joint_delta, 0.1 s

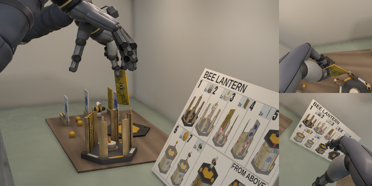R joints 76 52 -42 107 -117 101 -140, 554 -279 314, 0 0 -100, 100 0 0, 96, tips 15 -12 123, 21 106 124, 4 106 125, -13 107 122, -28 104 102. L joints 87 12 -74 77 42 -101 90, 666 53 238, 11 -6 -99, -82 -57 -5, 0, tips 14 -39 125, 24 -51 126, 6 -54 125, -10 -43 56, -22 -42 51. Torso joints 636. Camera 386 -1223 470, 25 94 -22, 97 -26 -1

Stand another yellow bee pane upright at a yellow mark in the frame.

L497489501485498484521501t502486495i499504498m500505498r500501500l501501501
